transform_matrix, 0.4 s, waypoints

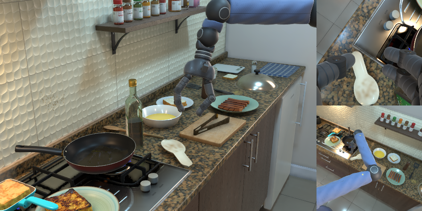R 848 -261 1132, 10 42 -90, 91 34 26, 44, tips 0 -34 176, 15 32 179, -15 33 178. Base. Camera 491 946 1620, 35 -87 -36, -93 -37 -1
matrix: -0.412 0.906 0.101 0.848 0.842 0.336 0.422 -0.261 0.349 0.259 -0.901 1.132; gripper: 0.044; thumb: 0.000 -0.034 0.176; index: 0.015 0.032 0.179; middle: -0.015 0.033 0.178
base: 0.000 0.000 0.000

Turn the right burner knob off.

matrix: -0.740 0.671 0.044 0.861 0.652 0.699 0.295 -0.198 0.167 0.247 -0.954 1.128; middle: -0.015 0.033 0.179
